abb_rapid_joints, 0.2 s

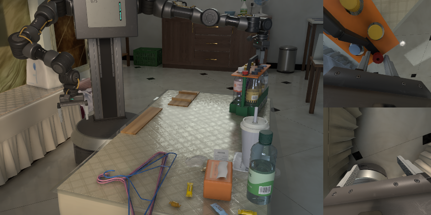R joints 60 31 -88 88 -74 -25 143, 475 -231 41, 0 0 -100, 0 -100 0, 110. L joints 62 54 24 15 41 -89 163, 384 844 238, 0 0 -100, -99 15 0, 39. Torso joints 535. Base. Camera 1910 -208 584, -90 27 -34, 29 96 -1
T_ROB_R: MoveAbsJ [59.5,31.0,-87.5,87.8,-74.5,-25.2,142.7], vmax, fine, tool0;
T_ROB_R: g_MoveTo 110.0;
T_ROB_L: MoveAbsJ [61.8,53.7,24.3,15.1,41.4,-88.7,162.7], vmax, fine, tool0;
T_ROB_L: g_MoveTo 38.6;
Set_torso [534.8];
Set_base [0.0,0.0,0.0];

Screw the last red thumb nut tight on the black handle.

T_ROB_L: MoveAbsJ [61.7,53.7,24.4,15.1,41.4,-88.7,162.7], vmax, fine, tool0;
